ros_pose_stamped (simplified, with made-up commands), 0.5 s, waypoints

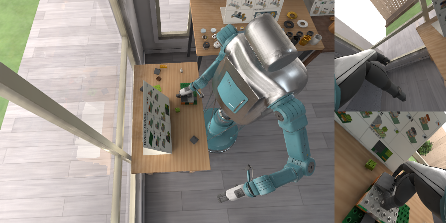R 274 -234 56, 0 0 -100, 90 -43 0, 31, tips 15 16 107, 16 79 108, 7 44 63. L 400 439 282, 0 0 -100, -100 0 0, 96, tips 15 12 123, 21 -106 124, 4 -106 125. Base. Camera 648 279 1332, -15 -34 -93, -89 45 -2
right_pose: {position: {x: 0.2741, y: -0.2345, z: 0.0555}, orientation: {x: 0.844, y: 0.536, z: -0.001, w: 0.002}}
right_gripper: {position: 0.0309}
right_thumb: {thumb_x: 0.0153, thumb_y: 0.0156, thumb_z: 0.1073}
right_index: {index_x: 0.0161, index_y: 0.0786, index_z: 0.1077}
right_middle: {middle_x: 0.0066, middle_y: 0.0444, middle_z: 0.0631}
left_pose: {position: {x: 0.3998, y: 0.4392, z: 0.2818}, orientation: {x: 0.707, y: -0.707, z: -0.001, w: 0.000}}
left_gripper: {position: 0.0960}
left_thumb: {thumb_x: 0.0152, thumb_y: 0.0120, thumb_z: 0.1231}
left_index: {index_x: 0.0212, index_y: -0.1056, index_z: 0.1242}
left_middle: {middle_x: 0.0041, middle_y: -0.1062, middle_z: 0.1253}
base: {forward: 0.0000, left: 0.0000, turn_left: 0.000}

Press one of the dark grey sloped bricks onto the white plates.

right_pose: {position: {x: 0.2770, y: -0.2283, z: 0.0716}, orientation: {x: 0.844, y: 0.536, z: -0.001, w: 0.001}}
right_gripper: {position: 0.0234}
right_thumb: {thumb_x: 0.0163, thumb_y: 0.0223, thumb_z: 0.1067}
right_index: {index_x: 0.0163, index_y: 0.0711, index_z: 0.1081}
right_middle: {middle_x: 0.0066, middle_y: 0.0434, middle_z: 0.0741}
